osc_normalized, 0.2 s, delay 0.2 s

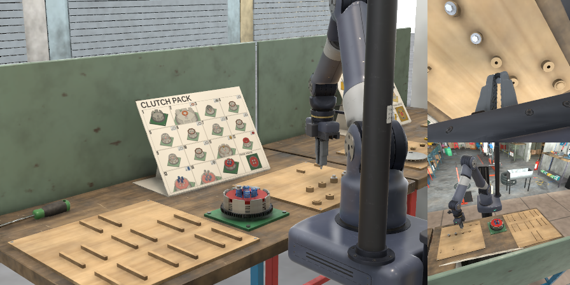R 438 -238 951, 0 0 -100, -97 24 0, 9. Base. Camera -756 1048 1422, 78 -58 -23, -60 -80 -2

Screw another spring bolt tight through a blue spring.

[-0.024, 0.145, 0.068, -0.004, -0.002, 0.229, 0.99, 0.000, 0.000, 0.000]
